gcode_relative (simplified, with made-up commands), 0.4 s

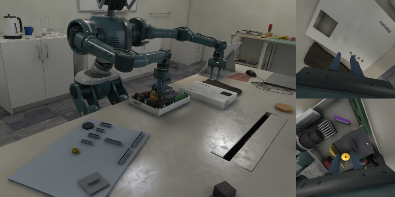R 355 95 81, 0 0 -100, 95 -30 0, 32. L 495 485 117, 0 0 -100, -92 -38 0, 30. Base. Camera 1099 -959 578, -57 72 -40, 76 64 7

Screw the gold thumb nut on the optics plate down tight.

T1 G91 G1 X0.0 Y0.0 Z0.2 A-0.1 B0.0 C47.5 S31.5
